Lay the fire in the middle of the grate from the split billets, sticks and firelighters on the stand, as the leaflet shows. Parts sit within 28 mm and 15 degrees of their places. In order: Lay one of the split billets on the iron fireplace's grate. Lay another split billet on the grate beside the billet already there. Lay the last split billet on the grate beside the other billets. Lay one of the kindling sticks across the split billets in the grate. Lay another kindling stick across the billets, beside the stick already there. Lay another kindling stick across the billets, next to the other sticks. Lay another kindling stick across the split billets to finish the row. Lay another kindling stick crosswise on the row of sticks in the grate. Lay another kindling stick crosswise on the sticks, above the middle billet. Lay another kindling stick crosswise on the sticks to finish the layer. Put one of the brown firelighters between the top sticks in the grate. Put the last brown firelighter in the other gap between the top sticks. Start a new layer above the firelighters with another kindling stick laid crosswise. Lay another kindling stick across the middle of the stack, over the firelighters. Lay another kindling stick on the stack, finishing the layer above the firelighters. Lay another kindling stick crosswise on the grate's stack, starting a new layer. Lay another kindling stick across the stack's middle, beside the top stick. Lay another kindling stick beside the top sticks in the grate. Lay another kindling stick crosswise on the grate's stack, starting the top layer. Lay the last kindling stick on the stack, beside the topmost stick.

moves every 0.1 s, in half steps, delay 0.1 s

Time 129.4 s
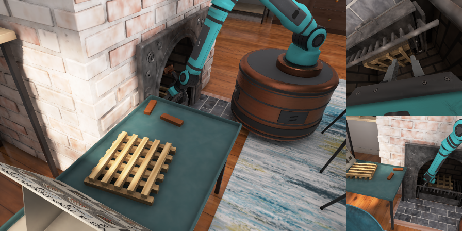C537 R498704557448579532437490423034

hold
hold
hold
R522486478496508500500
R542470452492518499500
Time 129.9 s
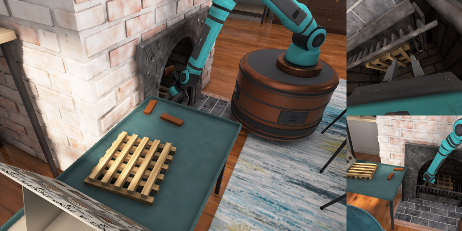C537 R499704556449579533436490424034

R564452424488526501500
R574442409486532501500
R578436401484534501500
R571430397482534502500
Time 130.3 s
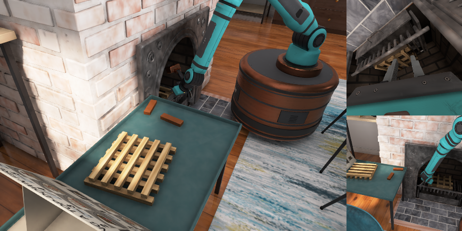C537 R509696544453581534426484435034

R557422395482532502500
R543414390482528504500
R526408389482526504500
R514406388482526504500
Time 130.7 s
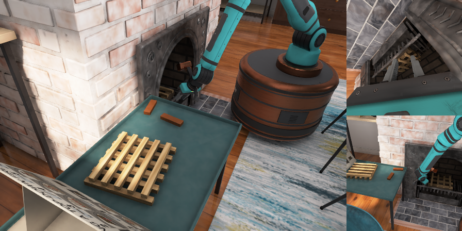C537 R518683527458584534416477451034

R502406387482526504500
R496408386482526504500
R492410384480524502500
R488414383478524500500
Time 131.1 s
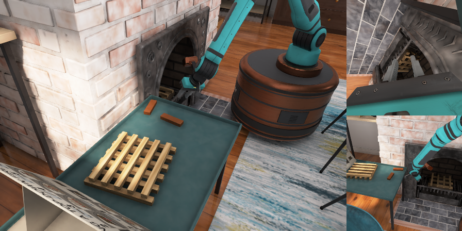C537 R518668508460586532410471467034

R483420377478526498500
R479428373478526498500
R475440370476526496500
R470452366475524494500
